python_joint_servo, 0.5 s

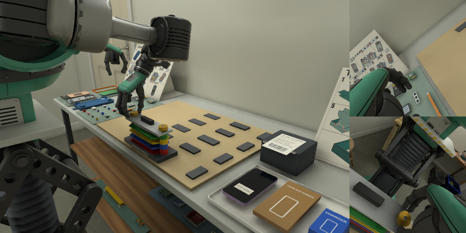R joints 79 5 -96 71 114 -94 -114, 350 59 123, -1 2 -100, -100 0 1, 36, tips 15 22 124, 23 72 126, 6 72 125, -10 40 66, -21 39 60. L joints 72 89 -78 119 64 -52 38, 455 356 210, -1 -1 -100, -100 1 1, 50, tips 15 -14 124, 23 -79 125, 6 -79 125, -10 -41 66, -22 -39 60. Torso joints 331. Base. Camera -77 -699 437, 59 72 -37, 77 -64 -3
right.servo_j([1.384, 0.087, -1.668, 1.247, 1.992, -1.637, -1.998])
right.gripper.move(0.036)
right.move_thumb(0.015, 0.022, 0.124)
right.move_index(0.023, 0.072, 0.126)
right.move_middle(0.006, 0.072, 0.125)
right.move_ring(-0.010, 0.040, 0.066)
right.move_little(-0.021, 0.039, 0.060)
left.servo_j([1.259, 1.556, -1.355, 2.082, 1.119, -0.910, 0.670])
left.gripper.move(0.050)
left.move_thumb(0.015, -0.014, 0.124)
left.move_index(0.023, -0.079, 0.125)
left.move_middle(0.006, -0.079, 0.125)
left.move_ring(-0.010, -0.041, 0.066)
left.move_little(-0.022, -0.039, 0.060)
torso.move(0.331)
base.move(0.000, 0.000, 0.000)

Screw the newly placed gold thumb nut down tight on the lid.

right.servo_j([1.382, 0.088, -1.670, 1.242, 1.988, -1.635, -2.000])
right.gripper.move(0.021)
right.move_thumb(0.015, 0.028, 0.124)
right.move_index(0.023, 0.062, 0.126)
right.move_middle(0.006, 0.063, 0.125)
